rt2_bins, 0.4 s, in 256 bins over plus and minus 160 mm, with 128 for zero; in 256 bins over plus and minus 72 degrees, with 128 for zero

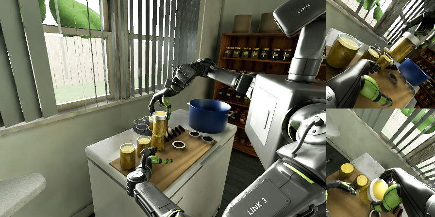R 460 -162 232, 0 0 -100, 93 -37 0, 65, tips 17 6 124, 24 86 125, 6 86 125, -10 43 56, -22 42 51. L 431 -86 70, -61 -76 -21, -78 62 -1, 90, tips 15 6 125, 21 -99 126, 4 -100 125, -12 -100 122, -27 -97 106. Base. Camera 309 562 527, 18 -92 -34, -98 -20 4

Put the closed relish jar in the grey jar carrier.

0 177 55 134 128 128 114 122 128 130 127 128 126 128 128 126 127 128 128 128 128 128 128 128 127 128 128 128 128 14 128 128 128 128 128 128 128 128 128 128 128 128 128 128 128 128 128 128
